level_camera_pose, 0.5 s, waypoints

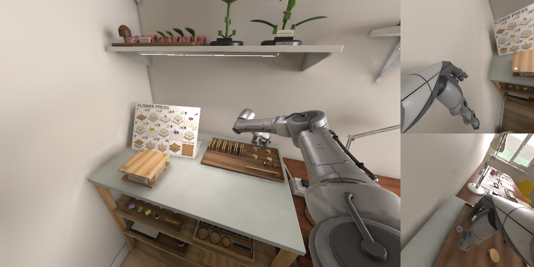R 377 515 740, 7 98 20, 95 0 -32, 16, tips 16 28 122, 18 74 124, 7 47 80, -11 43 71. L -516 177 264, 0 100 0, 45 0 -89, 104, tips 9 10 133, 25 -112 135, 6 -113 135, -11 -113 131. Base. Head -27 30. Camera 557, 0 51 86, 100 0 0
R594629435507598520595500468016t500500500i500500500m500500500r500500500 L371544316500600500545500411104t500500500i500500500m500500500r500500500 B500500500 E500500

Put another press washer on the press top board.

R595637437507598521595500469016
